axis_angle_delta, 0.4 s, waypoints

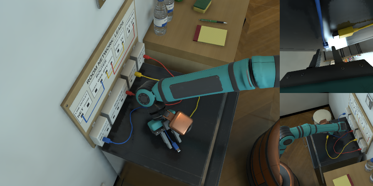R 765 206 31, -57 51 -64, -66 -75 0, 35. Camera 756 530 976, 19 -47 -86, -96 -27 -6

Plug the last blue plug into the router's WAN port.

position: -0.3 0.3 -1.5; rotation: -0.13 0.03 -0.99 0.6
